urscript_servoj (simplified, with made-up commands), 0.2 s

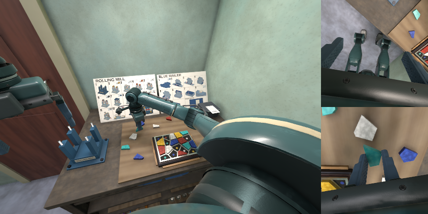R joints 54 38 -48 86 60 -104 -43, 518 -256 80, 1 0 -100, 98 -22 1, 27. L joints 112 21 -85 94 -68 101 -104, 415 44 336, 0 0 -100, 0 -100 0, 110. Torso joints 408. Base. Head -41 35. Camera 96 -58 533, 62 -54 -57, -66 -75 0
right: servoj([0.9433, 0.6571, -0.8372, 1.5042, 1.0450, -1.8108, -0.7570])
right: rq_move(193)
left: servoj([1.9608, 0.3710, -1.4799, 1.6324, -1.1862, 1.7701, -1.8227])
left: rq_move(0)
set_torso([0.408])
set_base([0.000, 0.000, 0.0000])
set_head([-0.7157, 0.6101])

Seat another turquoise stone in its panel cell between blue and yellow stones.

right: servoj([0.8989, 0.7861, -0.8383, 1.6760, 1.1277, -1.8110, -0.2727])
right: rq_move(255)
left: servoj([1.9604, 0.3713, -1.4806, 1.6338, -1.1873, 1.7693, -1.8220])
set_base([0.000, 0.000, 0.0002])
